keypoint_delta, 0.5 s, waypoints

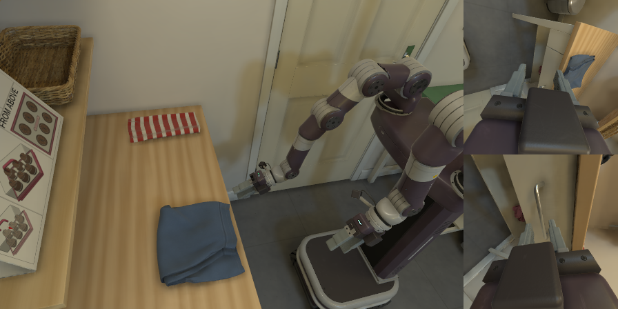R 98 994 751, -86 46 -22, -45 -89 -11, 33. L 366 801 431, -55 82 -15, -80 -57 -20, 59. Base. Camera 1755, 5 72 69, 100 -7 0

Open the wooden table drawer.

R453524490498496497503505498 L500500500500500500500500500 B500500500
